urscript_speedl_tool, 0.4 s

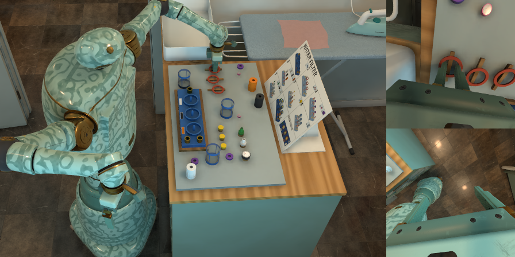R -184 1195 691, 0 100 0, -28 0 -96, 110. L 151 1513 1661, 0 100 2, 7 2 -100, 20. Base. Camera 2427, 2 77 64, 100 -3 0

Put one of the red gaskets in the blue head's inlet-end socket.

speedl(in_tool([0.000, 0.000, 0.000, 0.00, 0.00, 0.00]), a=5) # right
rq_move(0) # right
speedl(in_tool([-0.033, 0.060, -0.085, 0.00, 0.00, 0.00]), a=5) # left
rq_move(202) # left
set_base([0.000, 0.000, 0.000])
